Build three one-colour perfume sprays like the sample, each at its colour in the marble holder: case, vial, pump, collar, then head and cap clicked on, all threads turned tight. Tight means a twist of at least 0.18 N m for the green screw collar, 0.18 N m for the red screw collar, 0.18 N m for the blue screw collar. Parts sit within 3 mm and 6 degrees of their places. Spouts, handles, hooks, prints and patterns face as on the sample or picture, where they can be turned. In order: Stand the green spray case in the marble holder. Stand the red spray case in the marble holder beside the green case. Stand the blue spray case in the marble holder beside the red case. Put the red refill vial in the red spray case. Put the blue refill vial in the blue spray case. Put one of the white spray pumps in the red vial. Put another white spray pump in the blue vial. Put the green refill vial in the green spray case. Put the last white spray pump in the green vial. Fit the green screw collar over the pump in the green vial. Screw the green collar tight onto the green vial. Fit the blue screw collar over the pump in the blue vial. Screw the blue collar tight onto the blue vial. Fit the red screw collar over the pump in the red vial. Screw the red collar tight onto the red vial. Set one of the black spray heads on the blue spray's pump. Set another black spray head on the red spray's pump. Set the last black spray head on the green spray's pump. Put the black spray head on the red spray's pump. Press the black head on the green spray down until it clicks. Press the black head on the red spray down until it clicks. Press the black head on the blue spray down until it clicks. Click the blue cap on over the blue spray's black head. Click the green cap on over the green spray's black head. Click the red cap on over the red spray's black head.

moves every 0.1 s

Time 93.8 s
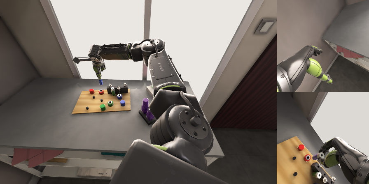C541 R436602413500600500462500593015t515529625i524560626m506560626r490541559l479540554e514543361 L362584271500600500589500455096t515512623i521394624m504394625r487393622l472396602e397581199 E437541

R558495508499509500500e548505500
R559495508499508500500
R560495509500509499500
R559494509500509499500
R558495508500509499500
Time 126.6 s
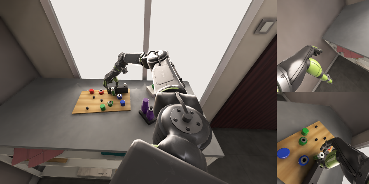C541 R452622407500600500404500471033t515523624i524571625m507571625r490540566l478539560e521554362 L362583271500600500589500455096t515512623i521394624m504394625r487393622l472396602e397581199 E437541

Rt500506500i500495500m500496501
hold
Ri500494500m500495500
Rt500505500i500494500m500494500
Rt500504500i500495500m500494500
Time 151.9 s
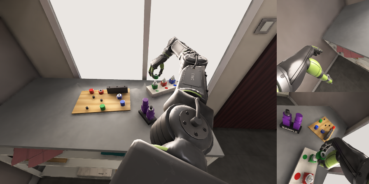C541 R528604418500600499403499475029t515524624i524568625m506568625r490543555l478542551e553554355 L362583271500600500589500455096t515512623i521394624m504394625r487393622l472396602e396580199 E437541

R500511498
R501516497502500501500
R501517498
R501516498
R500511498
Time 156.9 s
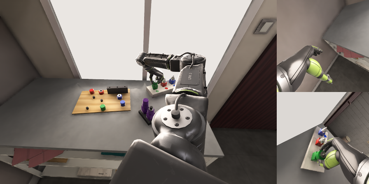C541 R529619418500600499599500513029t515523624i524568625m506568625r490543555l478542551e553554355 L362584271500600500589500455096t515512623i521394624m504394625r487393622l472396602e397581199 E437541

R501499497499536499500
R501499497500515499500
hold
hold
hold
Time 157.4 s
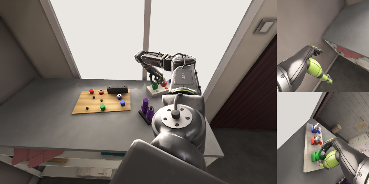C541 R529619418500600499600500490029t515523624i524568625m506568625r490543555l478542551e545556358 L362584271500600500589500455096t515512623i521394624m504394625r487393622l472396602e396581199 E437541

hold
hold
Ri498489497m500491497
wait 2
Rt501510498i499494499m500495499
R501499499499499500500t500501500i501500500m499500500
R501499499499498500500t500498500i500502500m500502500
R500499499500494500500t500496500i500504500m500504500
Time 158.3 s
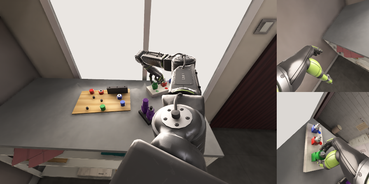C541 R529619418500600498600500491032t516522624i524569625m506569625r490543555l478542551e545556358 L362584271500600500589500455096t515512623i521394624m504394625r487393622l472396602e396581199 E437541

R500499499500477500500t500495500i500507500m500507500r500499502l500499501
R500499498500460500500t500495500i500506500r500496504l501498505
R500498498500453500500t500498500r500499505l500499504
R500498498500451500500r500499503l501498504e538491480
R500499498500451500500r500500506l500499504
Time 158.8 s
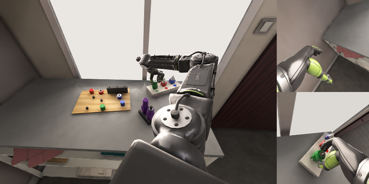C541 R529618418502600499581499558044t515517624i524576625m506576625r490541560l478540555e561551351 L362583271500600500589500455096t515512623i521394624m504394625r487393622l472396602e396581199 E437541

R500499499500450501500l501499504
R500498499499451501500r500499505l500501503e531491475
R500498498500452501500l501500502
R500499498500455501500l500500501
R501499498500459500500e510486488
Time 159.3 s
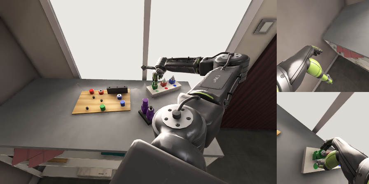C541 R529619418502600500494500600044t515517624i524576625m506576625r490540566l479539559e576547338 L362584271500600500589500455096t515512623i521394624m504394625r487393622l472396602e396581199 E437541

R501498499500463501500e502479494
R501498500500469501500
R501498501501473500500
R500497501501474500500
R500498500500472500500
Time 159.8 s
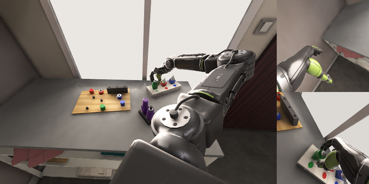C541 R529618419501600502442499581044t515517624i524576625m506576625r490540566l479539559e577543336 L362583271500600500589500455096t515512623i521394624m504394625r487393622l472396602e396581199 E437541

R499499500500469500500
R499499499500468500500
R499498499500464500500
R499498499500458500500
R499498499500455500500
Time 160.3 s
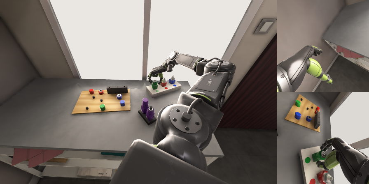C541 R529618419500600502406499534044t515517624i524576625m506576625r490540566l479539559e572555342 L362583271500600500589500455096t515512623i521394624m504394625r487393622l472396602e396581199 E437541

R500498499500458500500
R501498499499462500500
R501497499500476500500
R500497499
R502499497500499499500
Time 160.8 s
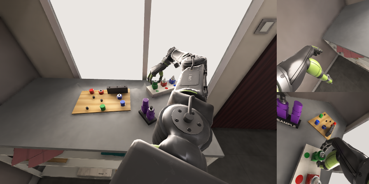C541 R528618419498600502402499480044t515517624i524576625m506576625r490540566l479539559e555555354 L362584271500600500589500455096t515512623i521394624m504394625r487393622l472396602e396581198 E437541

hold
hold
hold
hold
hold
hold
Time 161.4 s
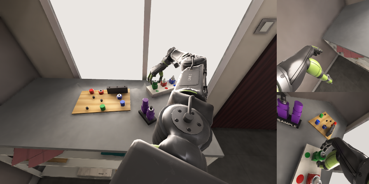C541 R528618419499600501402499480044t515517624i524576625m506576625r490540566l479539559e554555354 L362584271500600500589500455096t515512623i521394624m504394625r487393622l472396602e396581199 E437541

R500498498500501500500t500505500i500495500m500495500
R500498498500502500500
R500498498501502500500m500495500
R500499499501502500500t499504500i500496500m500495500
R500498499500502500500t499504500i500496500m500495500
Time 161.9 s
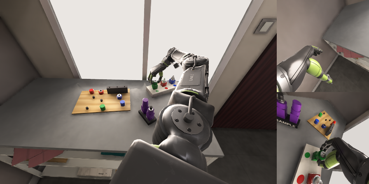C541 R528618419499600502401499483034t515522624i524571625m506570625r490540566l479539559e556555353 L362583271500600500589500455096t515512623i521394624m504394625r487393622l472396602e396581199 E437541

R499498498500503500500t500499500i500496500m500495500
R500498498500504500500t500504499i499499500m500498499
R501498498500505501500t501512497i499497499m500496498r500501498l500500498
R501499498500510500500t502521495i499494498m500493497r500500497l501500497
R500499498501518500500t502521495i499492498m500491497
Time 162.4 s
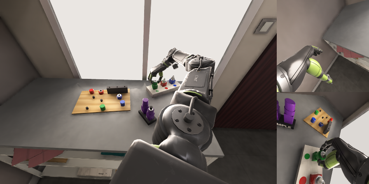C541 R528618419499600501400499494030t515523624i524569625m506569625r490540565l479539558e560556351 L362584271500600500589500455096t515512623i521394624m504394625r487393622l472396602e396581199 E437541

R500499498501531500500i499491498m500490497r500500497l501501497
R500499498500543500500r500500497
R500499497501543500500l500500498e531493473
R500499497501539500500r500500497l500500498
R500499498500536501500
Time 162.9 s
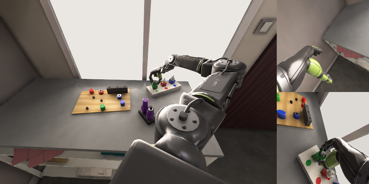C541 R529619419501600502424500565029t514524624i524569625m507569625r491540560l479540554e576552338 L362584271500600500589500455096t515512623i521394624m504394625r487393622l472396602e396581199 E437541

R500499498500532501500t503519495r499500497l500501498
R500499498500529500500
R500499498500528500500
R500500497500527500500m499490496r500501499l500501499e495488503
R500500497499528500500
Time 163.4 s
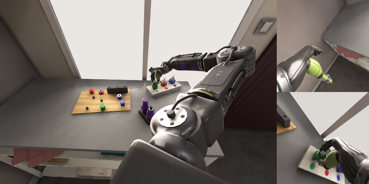C541 R529618419502600502468499595029t514524624i524569625m506569625r490540558l478541552e576540337 L362584271500600500589500455096t515512623i521394624m504394625r487393622l472396602e396581199 E437541

R500500498499531500500
R501500499500532500500t504519495r500501499l500501499
R501500499500538500500
R501500499500546500500
R501500499500552499500r500501499
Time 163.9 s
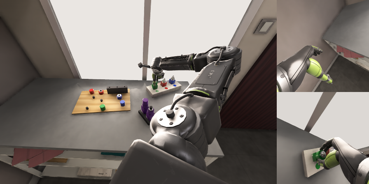C541 R529619419501600501530499595029t516524624i524569625m506568625r490541557l478542551e571543342 L362584271500600500589500455096t515512623i521394624m504394625r487393622l472396602e396581199 E437541

R501499499500554499500
R501499499500554499500
R501499499499554500500
R501499499499554500500
R501499499500553499500
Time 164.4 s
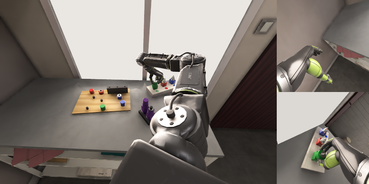C541 R529619419500600499599500515029t516524624i524569625m506568625r490542556l478542551e553554355 L362584271500600500589500455096t515512623i521394624m504394625r487393622l472396602e396581199 E437541

R500498498500539499500
R500498497500518499500
hold
R501498498
Rt501513497i499494498m500494498r499501500
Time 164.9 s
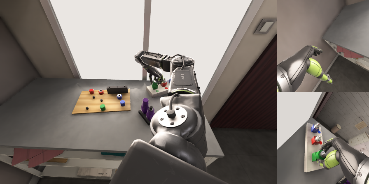C541 R529619418501600498599499489029t516524624i524569625m506568625r490542556l478542551e544558358 L362584271500600500589500455096t515512623i521394624m504394625r487393622l472396602e396581198 E437541

hold
hold
Ri499494499
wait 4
R501498499
R501498500
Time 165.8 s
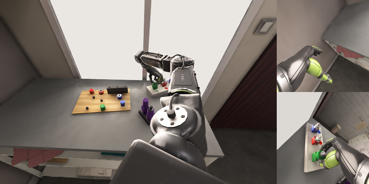C541 R529619418501600498599499489030t515524624i524569625m506569625r489543556l478542551e544558358 L362584271500600500589500455096t515512623i521394624m504394625r487393622l472396602e396581199 E437541

hold
hold
hold
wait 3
R501498498500499500500t501507499i499497499m500497499
R500498498500498500500t501500500i500499500m500499500
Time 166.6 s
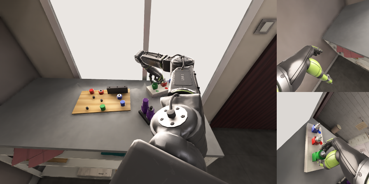C541 R529619418501600498600499490031t515523624i524569625m506569625r489543556l478542551e544558358 L362584271500600500589500455096t515512623i521394624m504394625r487393622l472396602e396581199 E437541

R500498498500498500500t500498500i500502500m500502500
R500498498500494500500t500496500i500504500m500504500
R500498499500477500500t500495500i500507500m500507500r500499502l500499501
R501499499500460500500m500506500r500500504l501498505
R502499497500452501500i500503500r500499504l500499503
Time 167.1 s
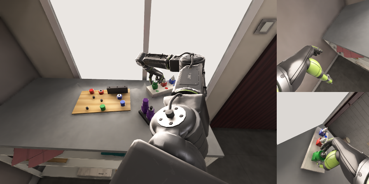C541 R529619419502600499594499534043t515517624i524576625m506576625r490542559l478541554e552554355 L362584271500600500589500455096t515512623i521394624m504394625r487393622l472396602e396581198 E437541

R501498497499451501500t500499500m500501500r500498507l501498505
R500498498499451500500l501499504
R499499499500450501500e530479477
R500499498500450501500r500500502
R500498498500452501500l500500502
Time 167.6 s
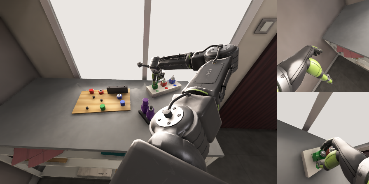C541 R529619419502600500536499593044t515517624i524576625m506576625r490540565l479539558e569542344 L362583271500600500589500455096t515512623i521394624m504394625r487393622l472396602e396580199 E437541

R501498499500457501500
R501499498500462501500r500500501
R501499499500466501500e500485496
R500498500500471501500
R500497501501476500500
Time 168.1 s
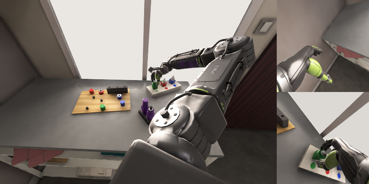C541 R529619419501600501467500594044t515517624i524576625m506576625r490540566l478539560e573534339 L362583271500600500589500455096t515512623i521394624m504394625r487393622l472396602e396581199 E437541

R500498500501477500500
R500498500500476500500
R500499499500473500500
R499499499500470500500
R499498499500469500500
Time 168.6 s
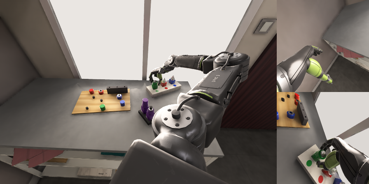C541 R529619419501600502423499564044t515517624i524576625m506576625r490540566l478539560e576546338 L362583271500600500589500455096t515512623i521394624m504394625r487393622l472396602e396581199 E437541

R499498499500464500500
R500499499500456500500
R499498500500456500500
R499498500500461500500
R500498499500464499500
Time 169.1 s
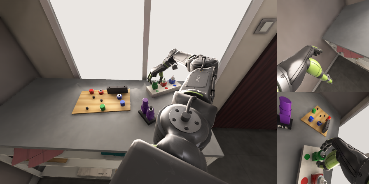C541 R528619419499600502400499494044t515517624i524576625m506576625r490540566l478539560e562555350 L362584271500600500589500455096t515512623i521394624m504394625r487393622l472396602e396581199 E437541

R501497498500476500500
R501497498500490500500
hold
hold
R501499498
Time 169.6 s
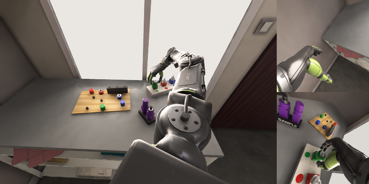C541 R528618419498600502402499479044t515517624i524576625m506576625r490540566l478539560e552555355 L362583271500600500589500455096t515512623i521394624m504394625r487393622l472396602e396581199 E437541

hold
hold
hold
hold
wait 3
R500498497
